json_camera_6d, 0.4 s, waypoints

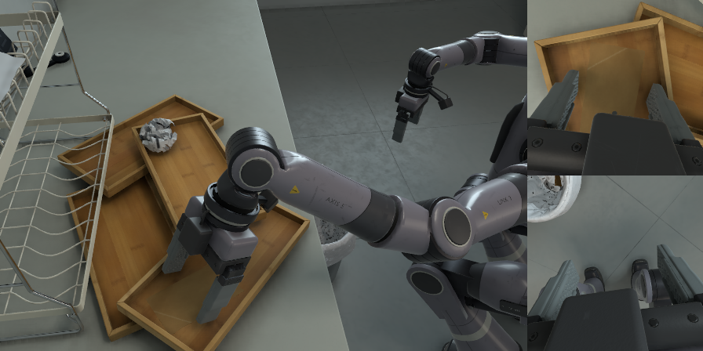R 403 -135 1312, 0 71 70, 61 -55 56, 94. L -98 151 625, -41 82 40, -59 -58 56, 82. Camera 1391, 0 -71 -70
{"right": {"position": [0.403, -0.135, 1.312], "rotation": [-0.790, -0.434, 0.433, 0.613, -0.554, 0.563], "gripper": 0.094}, "left": {"position": [-0.098, 0.151, 0.625], "rotation": [-0.690, 0.009, -0.724, -0.594, -0.578, 0.560], "gripper": 0.082}}

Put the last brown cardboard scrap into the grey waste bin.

{"right": {"position": [0.403, -0.135, 1.312], "rotation": [-0.790, -0.434, 0.433, 0.613, -0.554, 0.563], "gripper": 0.094}, "left": {"position": [-0.098, 0.156, 0.630], "rotation": [-0.690, 0.010, -0.723, -0.594, -0.578, 0.559], "gripper": 0.082}}
